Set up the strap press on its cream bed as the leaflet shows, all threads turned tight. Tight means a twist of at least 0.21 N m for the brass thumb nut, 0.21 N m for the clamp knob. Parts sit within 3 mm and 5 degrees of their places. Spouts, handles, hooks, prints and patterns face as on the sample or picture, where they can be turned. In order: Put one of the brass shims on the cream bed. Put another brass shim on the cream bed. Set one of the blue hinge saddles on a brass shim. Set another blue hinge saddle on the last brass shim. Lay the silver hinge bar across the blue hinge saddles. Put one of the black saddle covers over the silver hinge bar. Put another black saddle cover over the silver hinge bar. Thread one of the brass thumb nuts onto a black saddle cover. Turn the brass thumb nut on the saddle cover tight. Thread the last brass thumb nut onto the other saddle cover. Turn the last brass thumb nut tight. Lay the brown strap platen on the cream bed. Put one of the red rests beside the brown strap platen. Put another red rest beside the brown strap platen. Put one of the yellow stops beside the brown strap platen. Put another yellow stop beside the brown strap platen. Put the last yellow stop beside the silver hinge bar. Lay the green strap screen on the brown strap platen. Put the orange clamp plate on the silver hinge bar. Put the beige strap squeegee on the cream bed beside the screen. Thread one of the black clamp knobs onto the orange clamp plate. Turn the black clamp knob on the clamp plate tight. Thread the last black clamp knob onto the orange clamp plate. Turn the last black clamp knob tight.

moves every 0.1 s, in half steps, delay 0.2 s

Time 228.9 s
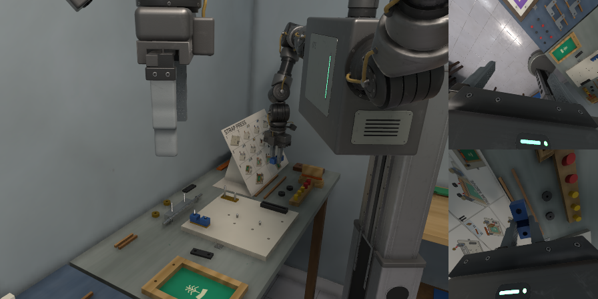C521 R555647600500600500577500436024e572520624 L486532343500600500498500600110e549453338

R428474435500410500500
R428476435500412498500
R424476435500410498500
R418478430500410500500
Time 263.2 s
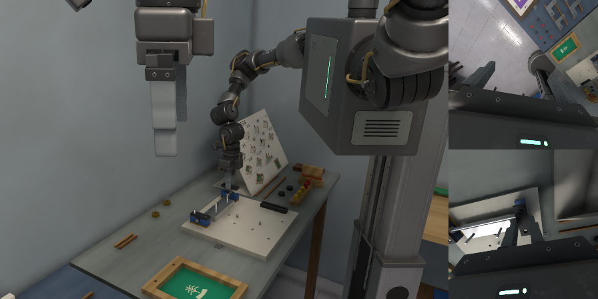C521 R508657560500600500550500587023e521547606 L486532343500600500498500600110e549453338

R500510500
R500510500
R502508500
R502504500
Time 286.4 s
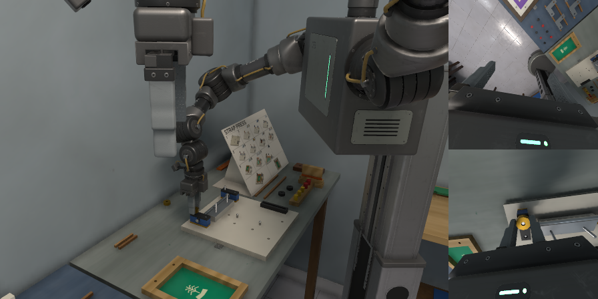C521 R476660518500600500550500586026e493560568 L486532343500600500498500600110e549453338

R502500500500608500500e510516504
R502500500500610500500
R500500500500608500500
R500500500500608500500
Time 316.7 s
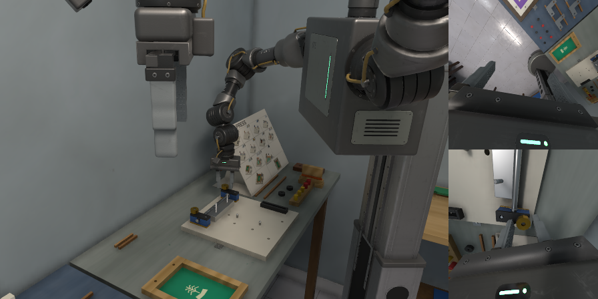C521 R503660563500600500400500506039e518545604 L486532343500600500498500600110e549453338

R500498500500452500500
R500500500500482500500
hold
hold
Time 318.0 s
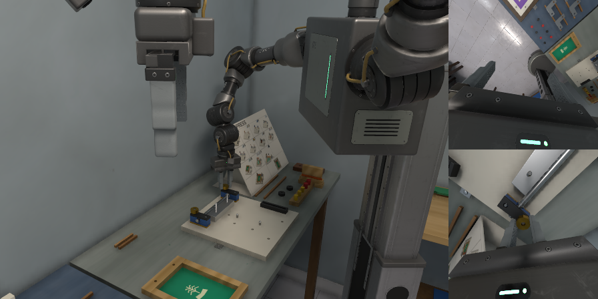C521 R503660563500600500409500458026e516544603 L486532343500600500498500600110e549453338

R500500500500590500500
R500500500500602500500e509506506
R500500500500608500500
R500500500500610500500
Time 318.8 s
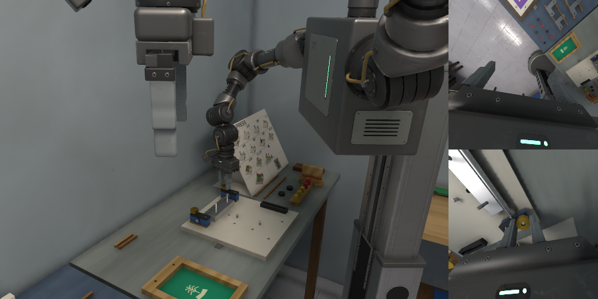C521 R503660563500600500440500580026e520547605 L486532343500600500498500600110e549453338

R500500498500610500500
R502500498500608500500e508506503
R502500498500608500500
R500500498500608500500
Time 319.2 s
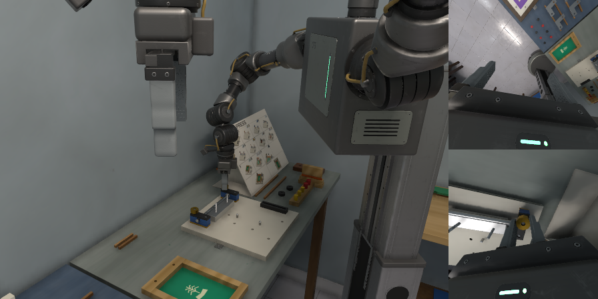C521 R503660563500600500518500598026e522549606 L486532343500600500498500600110e549453338

R500500498500598500500
R500500498500582500513
R500500498500548500500
hold
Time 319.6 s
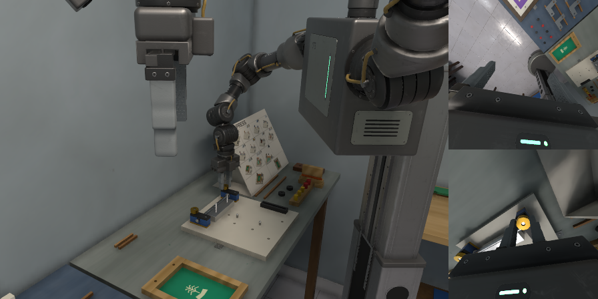C521 R503660563500600500581500558026e524551606 L486532343500600500498500600110e549453338

hold
R500500500502494500500
R500500500500464500500e490492496
R500500500500430500500
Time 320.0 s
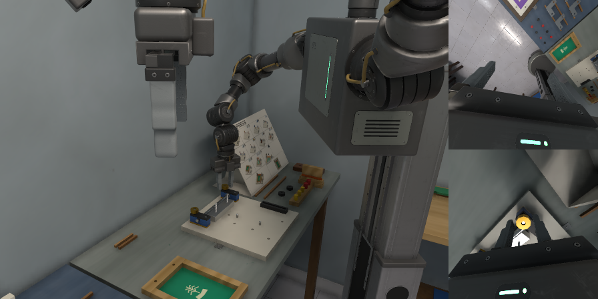C521 R503660563500600500588500547039e525552606 L486532343500600500498500600110e549453338

R500500500500406500500
R500500500500392500500
R500498500500388500500
R502500500500388500500e488488498
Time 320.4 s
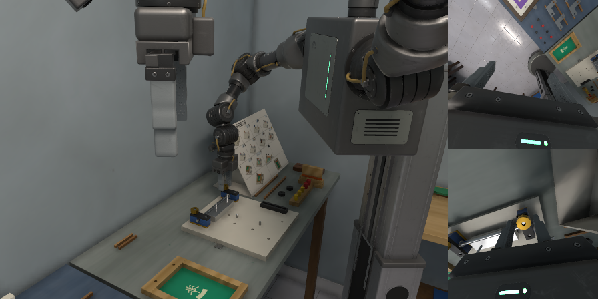C521 R503660563500600500550500587039e523550606 L486532343500600500498500600110e549453338

R500500500500386500500
R500500500500386500500
R502500500500388500500
R500500500498390500500
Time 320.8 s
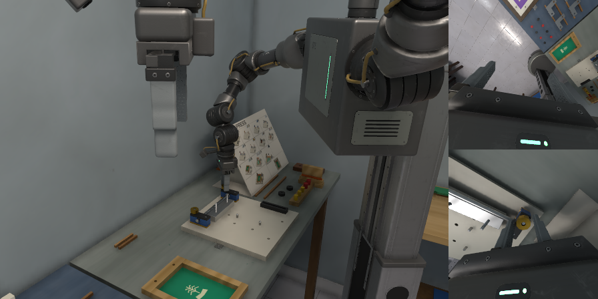C521 R503660563500600500467500595039e521548605 L486532343500600500498500600110e549453338

R500498500500400500500e488488496
R500498500500416500500
R500500500500450500500
hold
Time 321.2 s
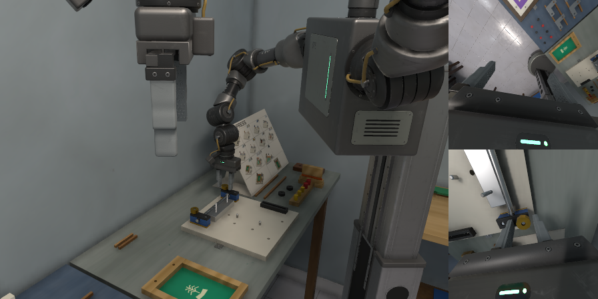C521 R503660563500600500410500544039e519546604 L486532343500600500498500600110e549453338

hold
R500500500500500500500
hold
R500500498500500500461
hold
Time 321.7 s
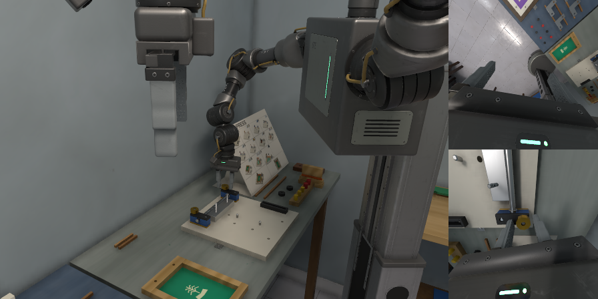C521 R503660563500600500405500530039e518546604 L486532343500600500498500600110e549453338

hold
hold
hold
hold
R502500500500506500500
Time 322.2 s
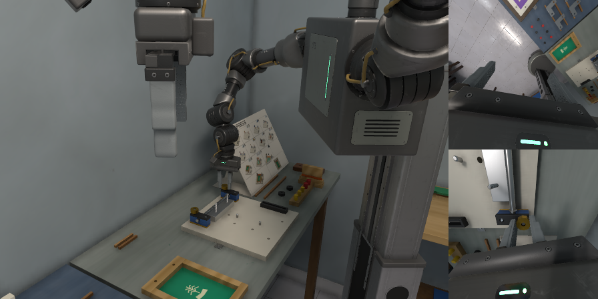C521 R503660563500600500405500530026e518546604 L486532343500600500498500600110e549453338

R502500500500536500500
R502500500500570500500
R502500500500596500500
R502500500500610500500e508506503
R502500500500614500500
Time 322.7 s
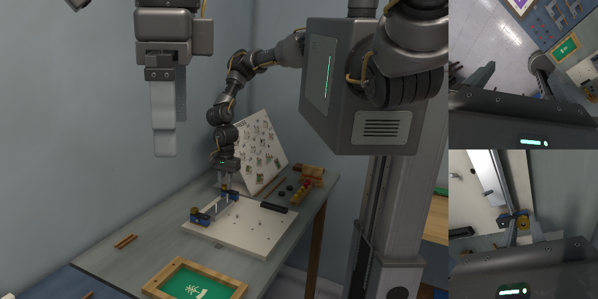C521 R503660563500600500416500555026e519547604 L486532343500600500498500600110e549453338

R502500500500616500500
R502500498500616500500
R502500498500616500500e508506503
R502500498500616500500
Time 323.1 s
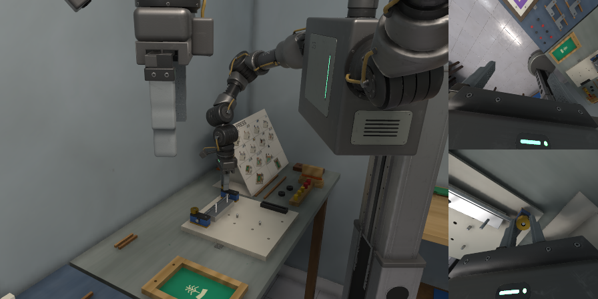C521 R502660563500600500485500599026e521549605 L486532343500600500498500600110e549453338

R502500498500614500500
R503500496500604500500
R503500496500588500513
R503500496500550500500
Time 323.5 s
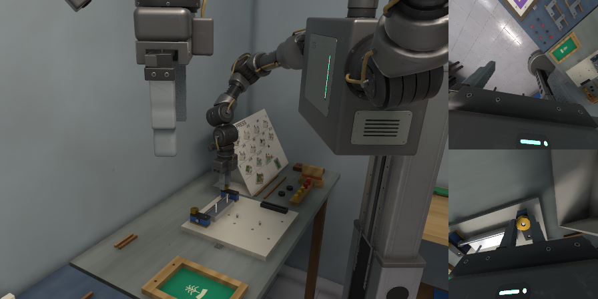C521 R502660563500600500566500575026e524550606 L486532343500600500498500600110e549453338

R501500496500518500500
hold
R500498500500494500500
R500500502500464500500e494492499
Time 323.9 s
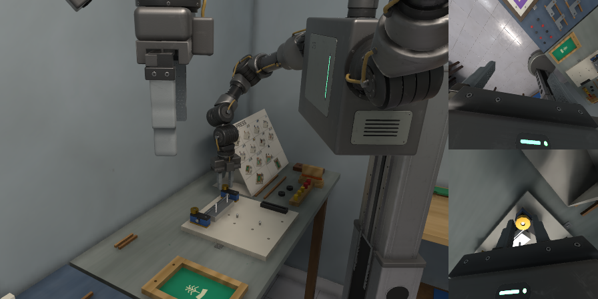C521 R503660563500600500591500542039e525552606 L486532343500600500498500600110e549453338

R500500502500432500500
R500500500500408500500
R500500498500394500500
R500498500500390500500e488488498
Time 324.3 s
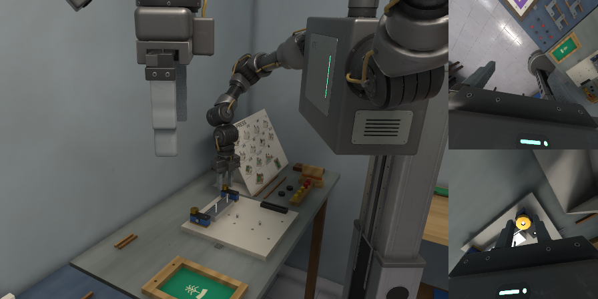C521 R503660563500600500577500564039e524551606 L486532343500600500498500600110e549453338

R500498500500390500500
R500500500500390500500
R500500500498388500500
R500500500498390500500e488488496
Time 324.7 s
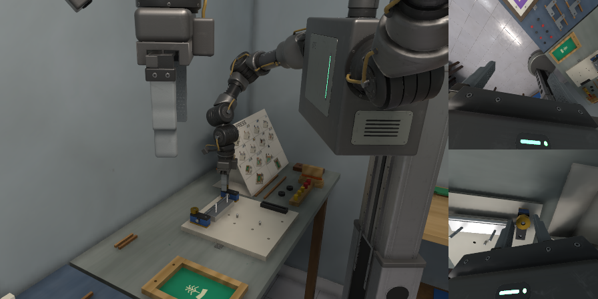C521 R503660563500600500506500600039e522549605 L486532343500600500498500600110e549453338

R500500500500390500500
R500500500500390500500
R500500500500388500500
R498500500500390500500e485488493
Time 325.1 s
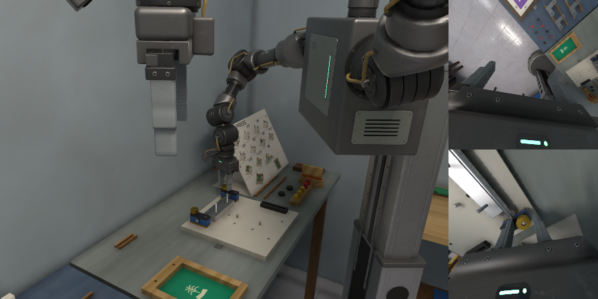C521 R503660563500600500430500572039e519547604 L486532343500600500498500600110e549453338

R502500500500392500500
R500500500500402500500
R502500500500418500500
R500498500500452500500
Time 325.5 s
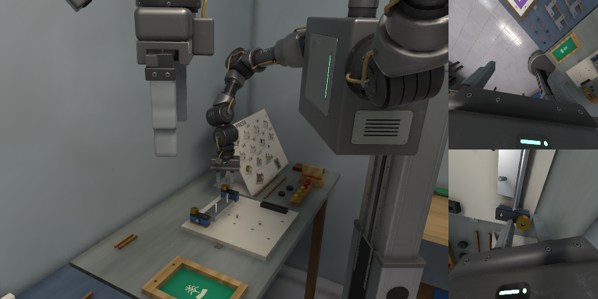C521 R503660563500600500400500496039e517545603 L486532343500600500498500600110e549453338

R500498500500484500500
R500500500
hold
R500500500500500500461
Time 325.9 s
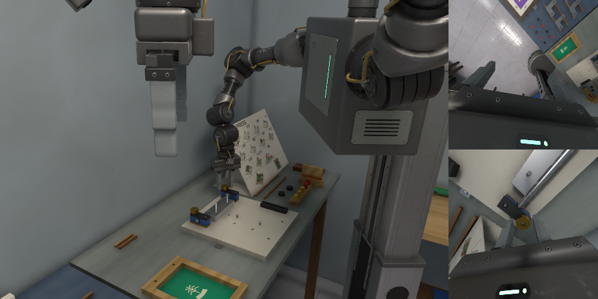C521 R503660563500600500409500458039e516544603 L486532343500600500498500600110e549453338

hold
hold
hold
hold
hold
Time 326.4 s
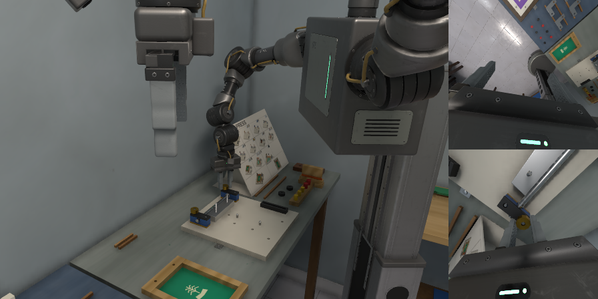C521 R503660563500600500409500458027e516544603 L486532343500600500498500600110e549453338

R500500500500506500500
R500500500500534500500
R500500500500568500500
R500500500500592500500e507504505
R500500500500602500500
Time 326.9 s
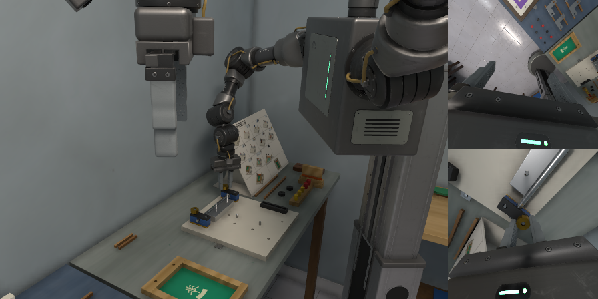C521 R503660563500600500405500468026e516544603 L486532343500600500498500600110e549453338

R500500500500606500500
R500500500500610500500
R500500498500612500500e510508504
R500500498500610500500
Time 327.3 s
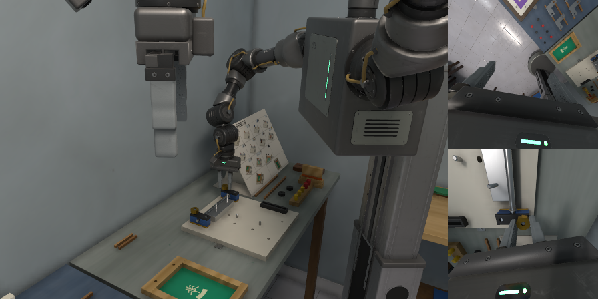C521 R503660563500600500408500540026e519546604 L486532343500600500498500600110e549453338

R500500498500608500500
R500500498500610500500
R500500498500608500500e508506503
R500500498500610500500
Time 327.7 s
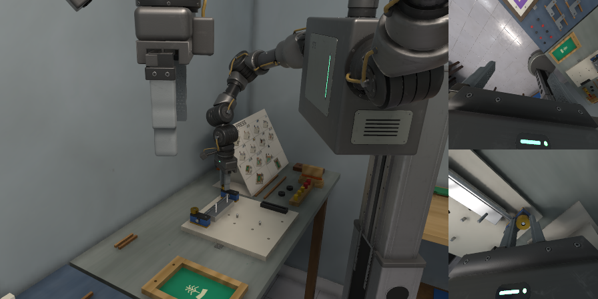C521 R503660563500600500468500595026e521548605 L486532343500600500498500600110e549453338

R500500498500610500500
R500500498500606500500
R500500498500596500500e504504501
R500500498500582500513
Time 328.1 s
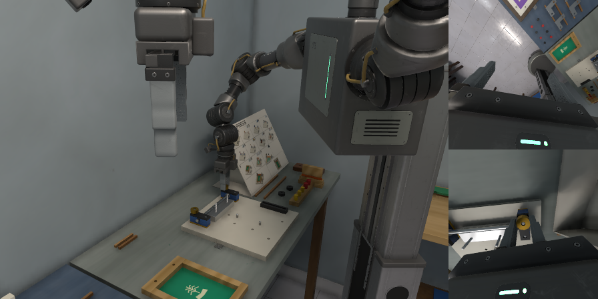C521 R503660563500600500548500587026e523550606 L486532343500600500498500600110e549453338

R500500498500550500500
hold
hold
R500500500502494500500
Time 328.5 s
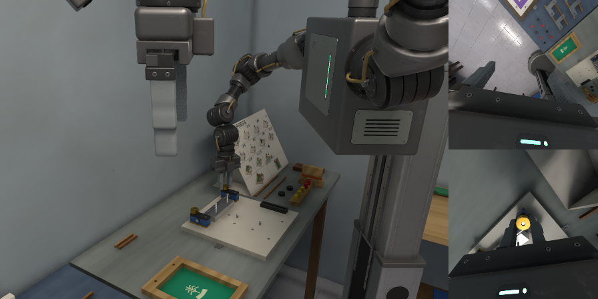C521 R503660563500600500588500547027e525551606 L486532343500600500498500600110e549453338

R500500500502464500500
R500500500500430500500
R500500500498406500500
R502500500500394500500
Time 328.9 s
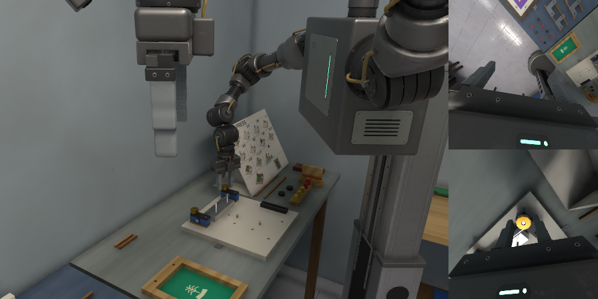C521 R503660563500600500583500555039e524551606 L486532343500600500498500600110e549453338

R502500500500388500500e487488496
R500498500500386500500
R498498500500388500500
R500500500500386500500
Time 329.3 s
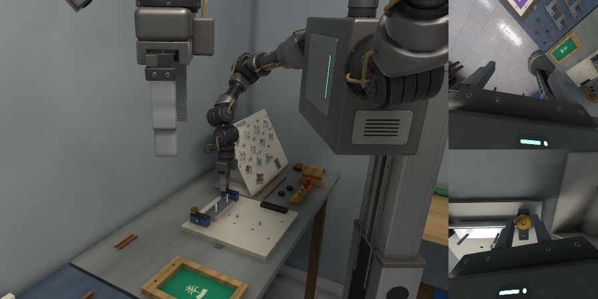C521 R503660563500600500520500598039e522549605 L486532343500600500498500600110e549453338

R500500500500386500500e485490493
R502500500500388500500
R500500500500398500500
R500500500500416500500
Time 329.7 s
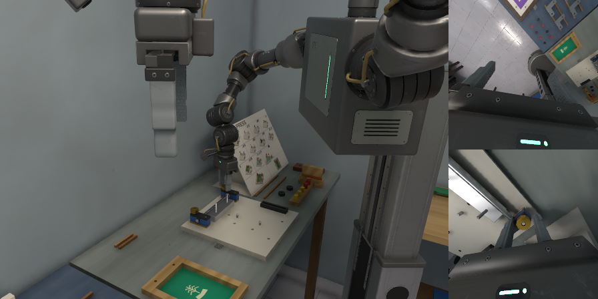C521 R503660563500600500440500580039e520547605 L486532343500600500498500600110e549453338

R500500500500448500500
hold
hold
hold
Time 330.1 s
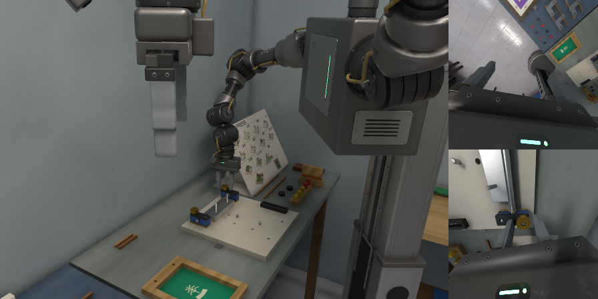C521 R503660563500600500405500531039e518546604 L486532343500600500498500600110e549453338

R500500500500500500461
hold
hold
hold
hold
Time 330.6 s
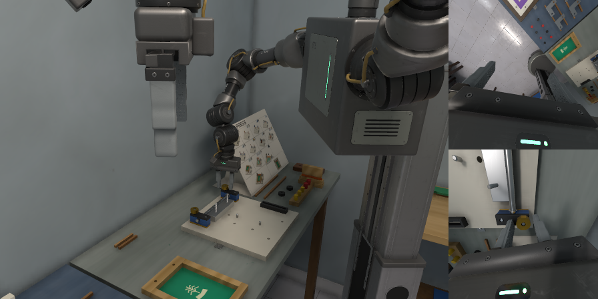C521 R503660563500600500405500530032e518546604 L486532343500600500498500600110e549453338

hold
R500500500500522500500
R500500500500558500500
R502500500500582500500e506504503
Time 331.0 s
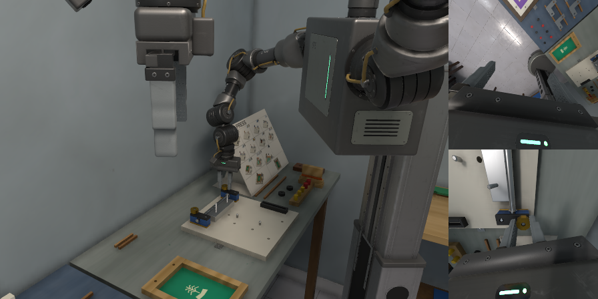C521 R503660563500600500405500532026e518546604 L486532343500600500498500600110e549453338

R502500500500588500500
R502500500500590500500
R502500500500590500500
R502500500500592500500
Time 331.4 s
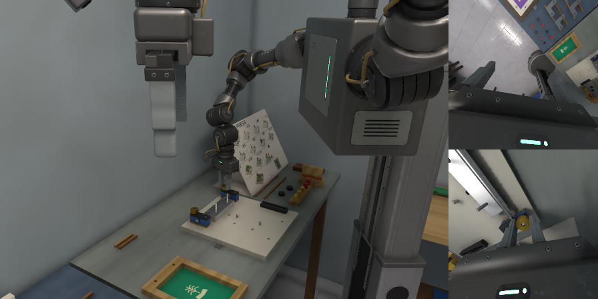C521 R503660563500600500440500580026e520547605 L486532343500600500498500600110e549453338

R502500498500590500500e506504503
R502500498500586500500
R502500498500578500500
R502500498500566500500
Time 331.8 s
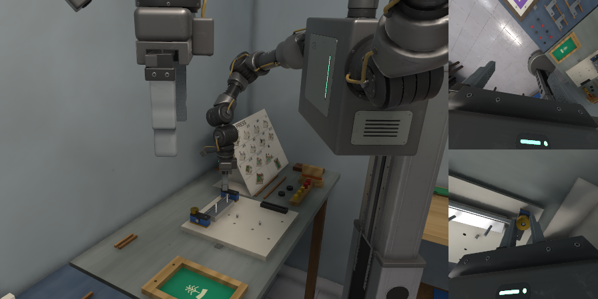C521 R502660563500600500504500600026e522549605 L486532343500600500498500600110e549453338

R502500498500558500500
R502500498500546500500
R502500498500534500500
R502500498500524500500
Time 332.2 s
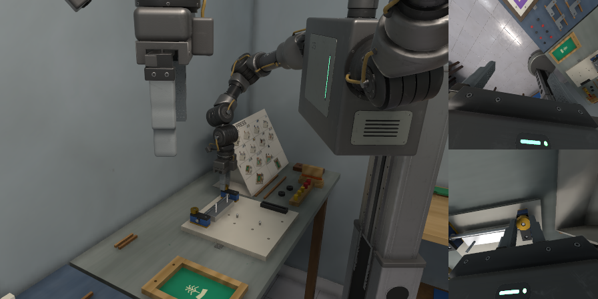C521 R503660563500600500550500587026e523550606 L486532343500600500498500600110e549453338

hold
hold
hold
R502500498500502500513
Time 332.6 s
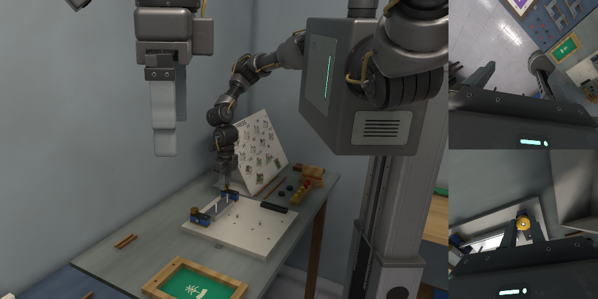C521 R503660563500600500560500580026e524551606 L486532343500600500498500600110e549453338

hold
hold
R500500498
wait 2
R500490500
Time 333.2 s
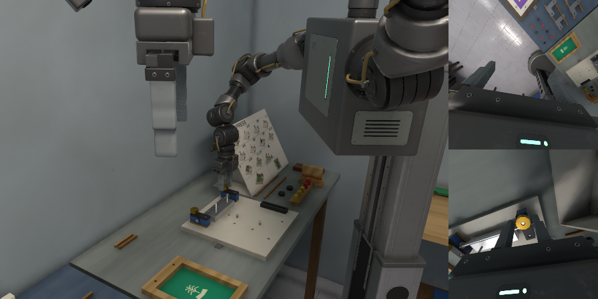C521 R503660563500600500561500579039e524551606 L486532343500600500498500600110e549453338

R500474500
R500448500e502466512
R500420500
R507406505
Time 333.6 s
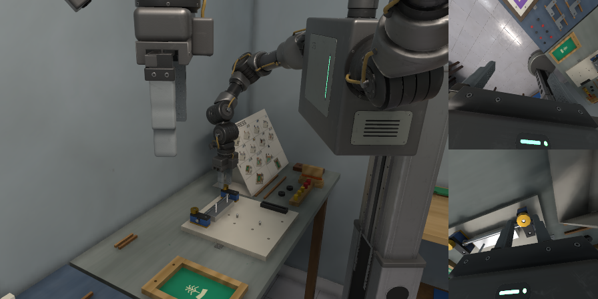C521 R503656563500600500561500579039e524550607 L486532343500600500498500600110e549453338

R522406516
R545428534500498500540
R572466554500498500540
R590496568500498498540
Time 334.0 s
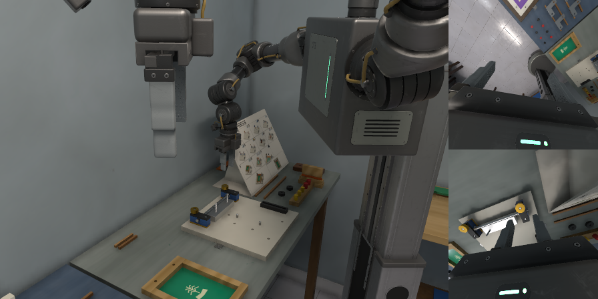C521 R506637565499600500561500579039e528539612 L486532342500600500498500600110e549453338

R596510571500496498527
R594514570
R594516568500496500500
R594518568
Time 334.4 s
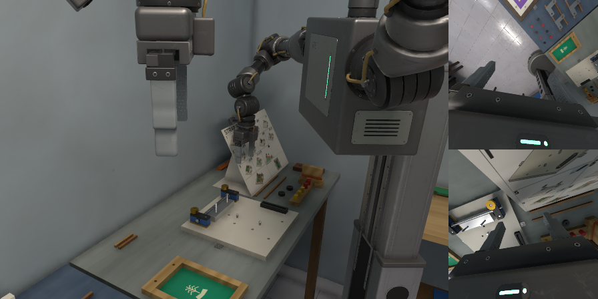C521 R525636580500600500559500581080e550532621 L486532343500600500498500600110e549453338

R594518570500496500500
R595520573e587460500
R594524570498496502500e576466496
R594526570
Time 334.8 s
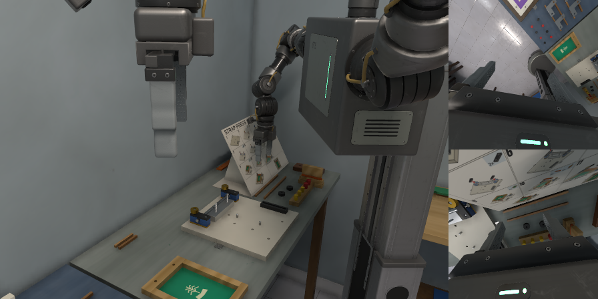C521 R545640595500600500557499582080e572524624 L486532343500600500498500600110e549453338

R592526570500496500500
R592526568e502482498
R594528568502496500500e471488503
R592530568502494500500e455506505
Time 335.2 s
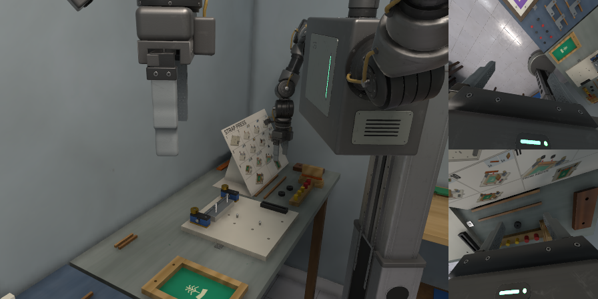C521 R566646611500600499555500584080e584518623 L486532343500600500498500600110e549453338

R590530570e455532503
R590534570500498500500e459552505
R587534565500498500500
R580534558500496500500
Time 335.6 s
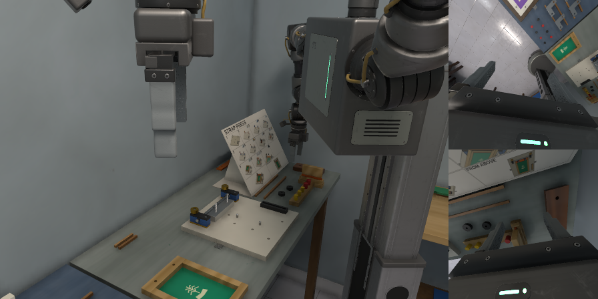C521 R586652626500600500552500585080e576519624 L486532343500600500498500600110e549453338

R563532547e501572492
R545530534
R537526522
R519518509
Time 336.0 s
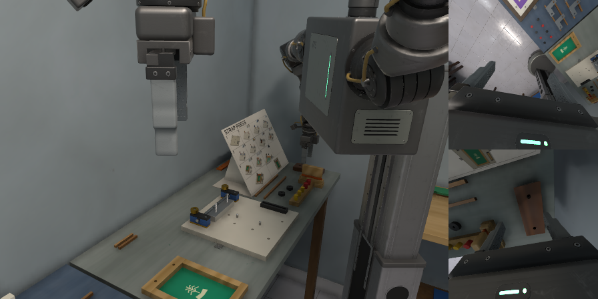C521 R601660638500600499550501586080e572534623 L486531343500600500498500600110e549453338

hold
R502500502
hold
hold
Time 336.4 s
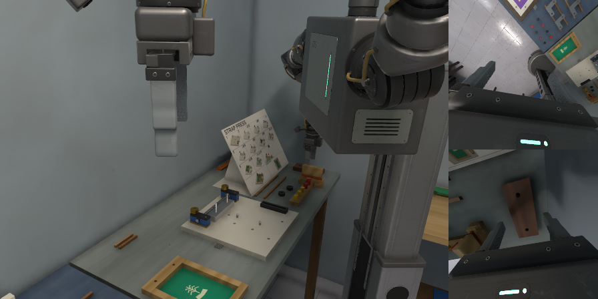C521 R604663640500600500551500586080e574542622 L486532343500600500498500600110e549453338

R500506500
R498516500
R498528500500498500500
R498536500
R500538500
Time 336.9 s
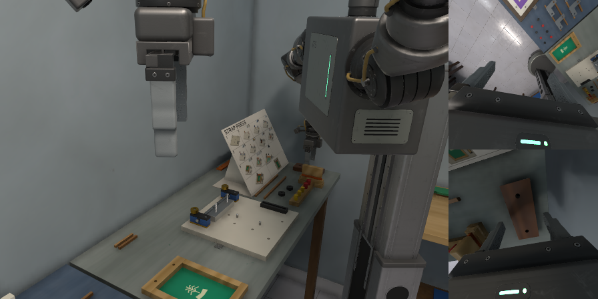C521 R604665640500600500551500586080e574543621 L486532343500600500498500600110e549453338

R500534500
R500524498
R500514500
hold
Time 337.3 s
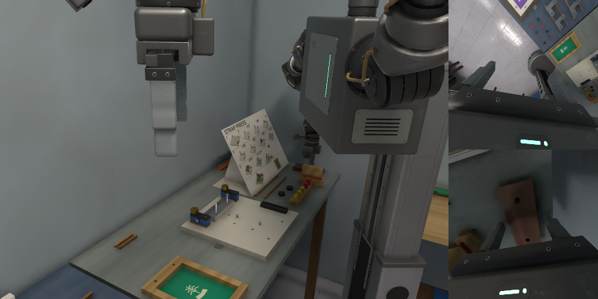C521 R604673640500600500550500587080e575551619 L486532343500600500498500600110e549453338

R500502500
R500500500500500500460
R500500500500500500460
R500500500500500500460
hold
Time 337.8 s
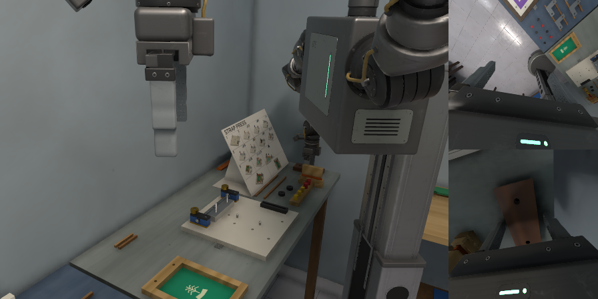C521 R604674640500600500550500587080e576553618 L486532343500600500498500600110e549453338

R500500500500500500460
R500498500500500500490
R500498500500500500490
R500500500502500500490
